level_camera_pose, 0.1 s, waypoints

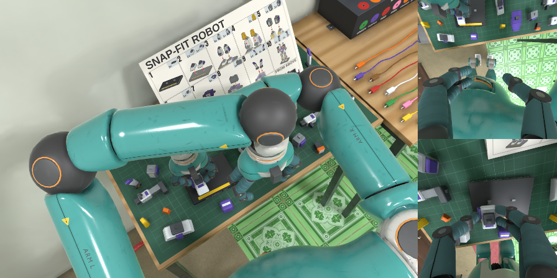R -133 839 339, 2 100 0, 92 -2 40, 27, tips 0 -22 145, 12 21 147, -12 22 146. L 29 622 237, 0 100 0, 94 0 34, 54, tips 0 36 145, 12 -35 146, -12 -35 146. Base. Camera 898, -11 88 47, 99 12 0
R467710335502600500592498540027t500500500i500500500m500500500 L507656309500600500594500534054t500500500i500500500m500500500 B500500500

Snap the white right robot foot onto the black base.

R468712335502600500592498540012t500509497i500492498m500495499 L507656309500600500594500534055
